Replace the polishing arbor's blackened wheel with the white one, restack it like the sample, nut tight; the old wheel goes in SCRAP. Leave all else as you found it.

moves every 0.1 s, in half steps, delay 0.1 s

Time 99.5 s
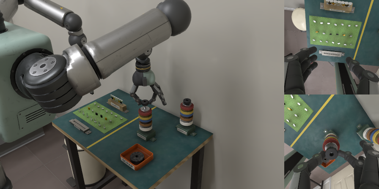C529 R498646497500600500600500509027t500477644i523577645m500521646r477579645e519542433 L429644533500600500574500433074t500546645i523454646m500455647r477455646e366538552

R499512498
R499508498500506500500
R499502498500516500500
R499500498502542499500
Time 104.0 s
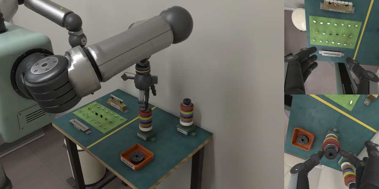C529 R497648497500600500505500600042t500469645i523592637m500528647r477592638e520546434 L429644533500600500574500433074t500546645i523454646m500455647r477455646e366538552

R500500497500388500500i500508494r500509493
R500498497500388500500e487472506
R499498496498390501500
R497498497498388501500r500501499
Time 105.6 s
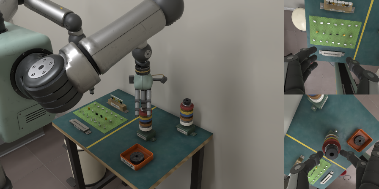C529 R497648497500600500514500401042t500469645i523602629m500529647r477603629e515535436 L429644533500600500574500433074t500546645i523454646m500455647r477455646e366538552

R500500497500388500500e500506503
R500498500500388500500e500504503
R499498498498388501500
R500498497498398501500e498500504
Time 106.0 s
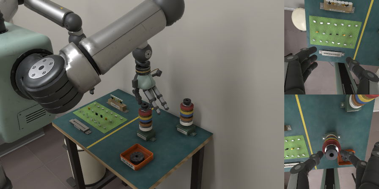C529 R497648497500600500583500444042t500469645i523602629m500529647r477603629e514535436 L429644533500600500574500433074t500546645i523454646m500455647r477455646e365538552

R500498497500434500500
R500500497500476500500
hold
R499498498
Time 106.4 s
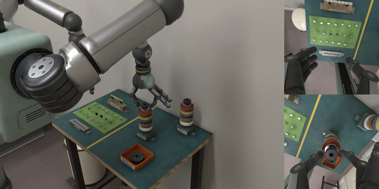C529 R498648497500600500598500481042t500469645i523602629m500529647r477603629e514535436 L429644533500600500574500433074t500546645i523454646m500455647r477455646e366538552

Rt500502500m500498500
R499498496t500505500m500495500
R499498496500502500500
Rt500505500m500495500
R500498497500504500500t500505500m500495500
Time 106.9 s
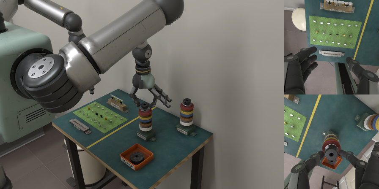C529 R497648497500600500598500480034t500473645i523602629m500525647r477603629e514535436 L429644533500600500574500433074t500546645i523454646m500455647r477455646e366538552

R500498497500506500500t500505500
R500500497502510499500t500507498m500489497r500498501
R500500497502516499500t500517494i500497503m500475489r500495504
R500498497500528500500t500523490i500493506m500466483r500494505
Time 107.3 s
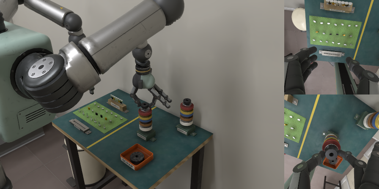C529 R497648497500600500597500474029t500476645i523602630m500522647r477601630e515536436 L429644533501600500574500433074t500546645i523454646m500455647r477455646e366538552

R500498497500560500500t500520492i500492506m500470486r500494505
R500498497502592499500t500520492i500493506m500471487r500494505
R499498496502608499500t500519493i500494505m500472488r500493505
R497498497502612499500i500493504r500493504
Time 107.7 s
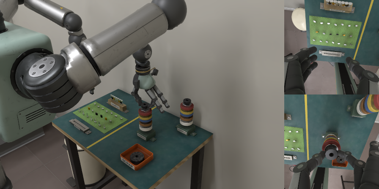C529 R497648497500600500571500430027t500477644i523594636m500521646r477595636e518540434 L429644533500600500574500433074t500546645i523454646m500455647r477455646e366538552

R497498497502612499500m500473488r500493504
R497498497500612500500t500518494i500497502m500473489r500493504
R499498498500612500500r500493504e509524498
R499498498502614499500r500493504
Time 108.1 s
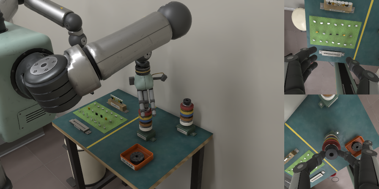C529 R497648497500600499496499400027t500477644i523585643m500521646r477586641e520546433 L429644533500600500574500433074t500546645i523454646m500455647r477455646e366538552

R497498497502614499500m500474489r500493503e503512500
R499498498502610499500t500517494r500494503e500500500
R499498498502610499500m500475490e497502505
R499498498502614499500e498496501
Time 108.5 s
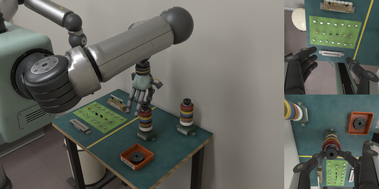C529 R497648497500600500423500436027t500477645i523586642m500521646r477579644e521548433 L429644533500600500574500433074t500546645i523454646m500455647r477455646e365538552

R499498498500612500500m500476490
R499498498500612500500e500504503
R499498498502612499500e500498500
R499498498502612499500e498504504
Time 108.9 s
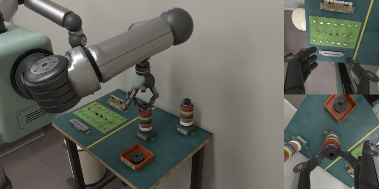C529 R497648497500600500401500514027t500476645i523587642m500521646r477577645e521548433 L429644533500600500574500433074t500546645i523454646m500455647r477455646e366538552

R499498498502612499500e497502505
R499498498502612499500e498504504
R499498498502612499500e497494503
R499498498500612500500
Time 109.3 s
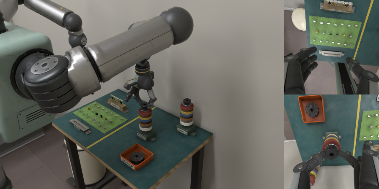C529 R497648497500600500444500583027t500476645i523587642m500521646r477577645e521547433 L429644533500600500574500433074t500546645i523454646m500455647r477455646e366538552

R499498498500612500500e498502504
R502498499502614499500e498496501
R500498497502612499500
R499498498500604500500
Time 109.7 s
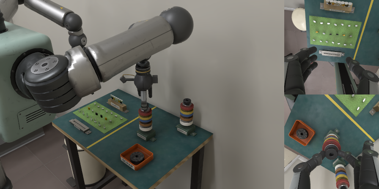C529 R497648497500600500524500597027t500476645i523587642m500521646r477577645e521548433 L429644533500600500574500433074t500546645i523454646m500455647r477455646e366538552

R500498497500566500500
hold
R499498498500504500500
hold
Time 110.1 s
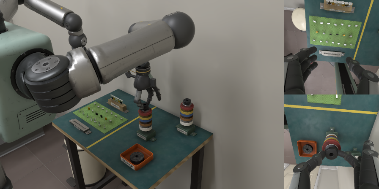C529 R497648497500600500559500581027t500476645i523587642m500521646r477577645e522551433 L429644533500600500574500433074t500546645i523454646m500455647r477455646e366538552

hold
R499498498500498500500t500512496i500502499m500482494
Rt500504499i500501500m500494499
R499498498500498500500t500499500m500501500
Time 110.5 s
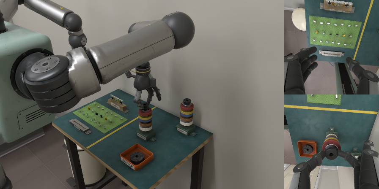C529 R497648497500600500559500581027t500476645i523587641m500521646r477577645e522551433 L429644533500600500574500433074t500546645i523454646m500455647r477455646e366538552

R499498498500496500500
R500498500500494500500t500499500
R500498500500488500500m500501500e495492504
R499498498500470500500t500498500i500501500m500503500
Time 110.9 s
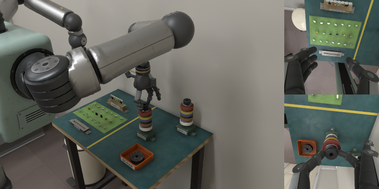C529 R497648497500600500556500583031t500474645i523586642m500523646r477577645e521550433 L429644533500600500574500433074t500546645i523454646m500455647r477455646e366538552

R499498498500450500500t500496500i500506496m500505500r500508496
R500498497500422500500t500495499i500510493m500505500r500514492
R500500497500400500500t500495499i500511492r500514492e491478505
R497498497498390501500t500498500i500509493r500513492
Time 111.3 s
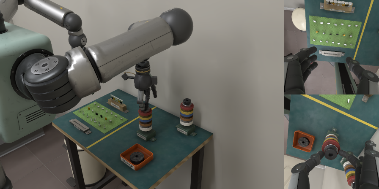C529 R497648497500600500514500599039t500470645i523592638m500527646r477586641e520546434 L429644533500600500574500433074t500546645i523454646m500455647r477455646e365538552

R499498498498390501500i500508493r500511492
R499498498500390500500t500501500r500509493e488476508
R500498497500388500500t500501500i500504496r500508494
R500498497498388501500i500504496e485472508
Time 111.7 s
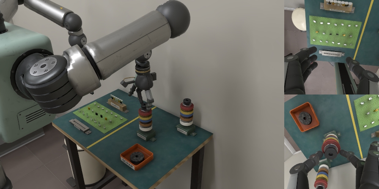C529 R497648497500600500436500577042t500469645i523598633m500528646r477598632e518541435 L429644533500600500574500433074t500546645i523454646m500455647r477455646e366538552

R499500496498388501500i500503498
R500498497500388500500i500505496
R499498496500388500500i500503497
R500498497498388501500i500503497e494490502
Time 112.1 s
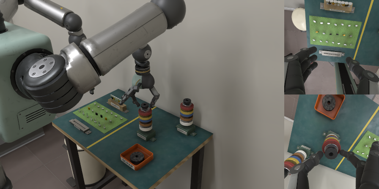C529 R497648497500600500400500504041t500469645i523601631m500528646r477603629e515536436 L429644533500600500574500433074t500546645i523454646m500455647r477455646e366538552

R500498497498388501500e500502503
R500498497498390501500i500503498
R499500498500388500500e500504503
R499498498500388500500i500503497
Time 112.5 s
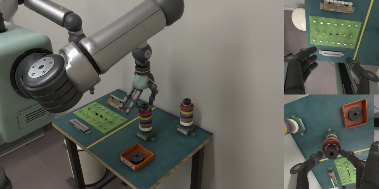C529 R497648497500600500430500429041t500469645i523600631m500528646r477603629e514535436 L429644533500600500574500433074t500546645i523454646m500455647r477455646e366538552

R500500497498388501500e504510499
R500498497498388501500
R500500497498390501500e503506500
R499496498501388502500
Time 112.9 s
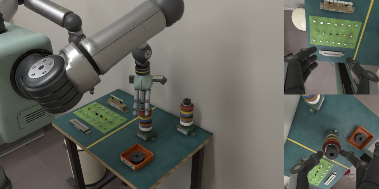C529 R497648497500600499505499400041t500469645i523602629m500528646r477602629e514536436 L429644533500600500574500433074t500546645i523454646m500455647r477455646e365538552

R500498497501388502500e503506500
R500498497500388500500
R500500497498388501500e501508504
R500498500500388500500
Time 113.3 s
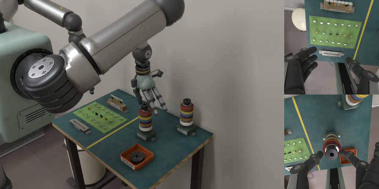C529 R497648497500600500578500437041t500469645i523603629m500528646r477602629e515535436 L429644533500600500574500433074t500546645i523454646m500455647r477455646e366538552

R500500497500396500500e501506502
R500498497500436500500
R500498497500476500500
R499496498500496500500
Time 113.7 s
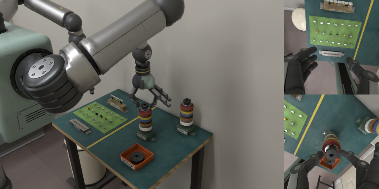C529 R498648497500600500600500492041t500469645i523603629m500528646r477602629e515536436 L429644533500600500574500433074t500546645i523454646m500455647r477455646e365538552

hold
Rt500501500m500499500
R499500496500502500500t500504500m500496500
R500500494
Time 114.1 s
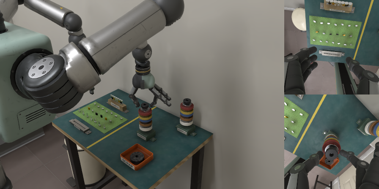C529 R497648497500600500600500492040t500470645i523603629m500527646r477602629e515536436 L429644533500600500574500433074t500546645i523454646m500455647r477455646e365538552

R500498494500502500500t500505500m500496500
R500498497500504500500t500504500m500496500
R499498498500506500500t500504500m500496500
R499498498500512500500t500504500m500496500
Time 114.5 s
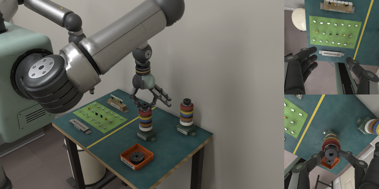C529 R497648497500600500599500489031t500474645i523603629m500523646r477602629e515536436 L429644533500600500574500433074t500546645i523454646m500455647r477455646e365538552

R499498498502530499500t500505499i500499501m500492498
R500500497502550499500t500515495i500495504m500476491r500497503
R500500497500576500500t500524490i500494505m500463481r500494505
R499498498500600500500t500523490i500494505m500466483r500492506
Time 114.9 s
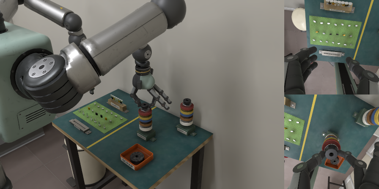C529 R497648497500600500589500455027t500476645i523599632m500521646r477600631e517539435 L429644533500600500574500433074t500546645i523454646m500455647r477455646e365538552

R497498497502610499500t500522491i500494505m500468485r500493505
R497498497502612499500t500520492i500494505m500470486r500494505
R497498497502612499500t500519493i500493505m500471487r500493504
R499498498502612499500i500493504m500472488r500493504
